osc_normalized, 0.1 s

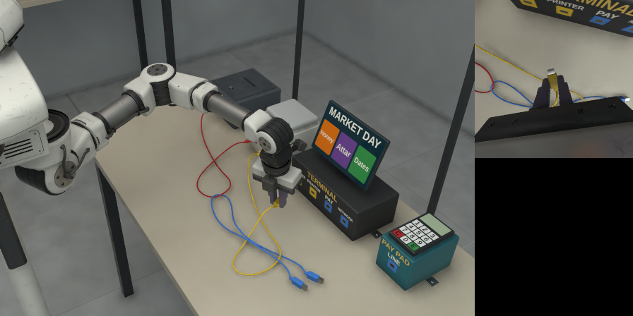R 725 -196 80, 14 7 -99, 43 -90 0, 16. Base. Camera 104 -1010 1006, 41 67 -61, 85 -53 0

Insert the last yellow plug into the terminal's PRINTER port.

[0.087, -0.068, 0.006, -0.003, 0.007, -0.154, 0.99, 0.000, 0.000, 0.000]
